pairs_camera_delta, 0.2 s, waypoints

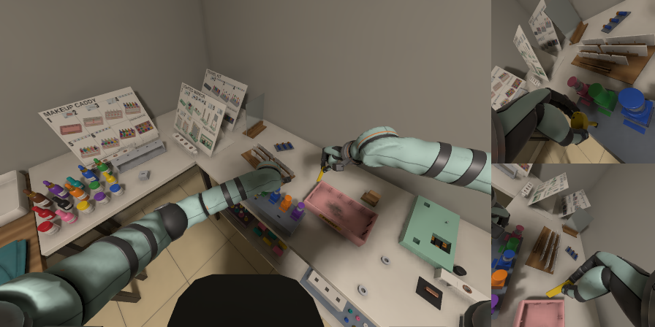R 266 15 556, 0 68 73, -18 -72 67, 0, tips 13 31 104, 14 44 106, 5 37 54. L 40 111 665, 3 75 66, 44 58 -69, 28, tips 12 -18 105, 20 -59 105, 5 -59 106. Base. Head 0 45. Camera 672, 0 -68 -74

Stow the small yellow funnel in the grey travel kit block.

R: position x=+0 y=+0 z=+0 rotation rx=+0.0 ry=+0.1 rz=-0.1 thumb thumb_x=+2 thumb_y=+8 thumb_z=-3 index index_x=+2 index_y=-8 index_z=-3 middle middle_x=+0 middle_y=+0 middle_z=+0 | L: position x=-2 y=+2 z=+2 rotation rx=+0.4 ry=+1.4 rz=+0.1 grip=-15 thumb thumb_x=+0 thumb_y=-8 thumb_z=-1 index index_x=+0 index_y=+3 index_z=-1 middle middle_x=+0 middle_y=+5 middle_z=-1 | base forward=+0 left=+0 turn_left=+0.0
